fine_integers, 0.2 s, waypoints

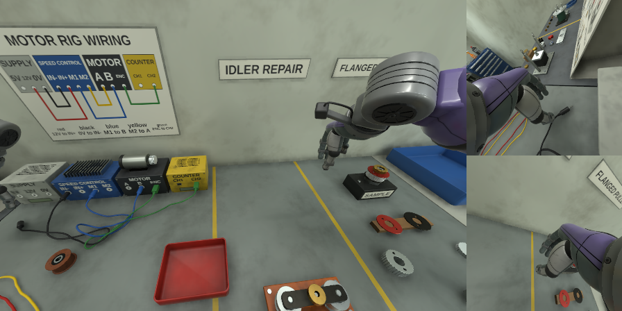R 456 -309 193, 0 0 -100, 87 -50 0, 26, tips 15 26 124, 23 67 125, 6 67 125, -10 40 66. L 524 541 93, 0 1 -100, 57 -82 0, 40, tips 15 -18 125, 24 -74 126, 7 -72 126, -10 -40 66. Base. Camera 183 -16 444, 79 -15 -59, -18 -98 0
45582,-30858,19269,27185,15719,-70,2640,1505,2566,12428,2327,6691,12480,606,6721,12519,-997,4034,6622,52426,54061,9283,-29917,-9401,-29,4006,1540,-1807,12473,2362,-7440,12582,658,-7186,12561,-1013,-4017,6575,0,0,0

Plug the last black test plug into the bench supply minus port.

45573,-30854,19280,27189,15721,-66,2624,1507,2607,12419,2329,6684,12482,604,6773,12515,-996,4014,6589,52654,53962,8643,-29755,-9952,-32,2740,1539,-2507,12474,2362,-6925,12582,658,-6710,12557,-1014,-4023,6540,-1,20,1
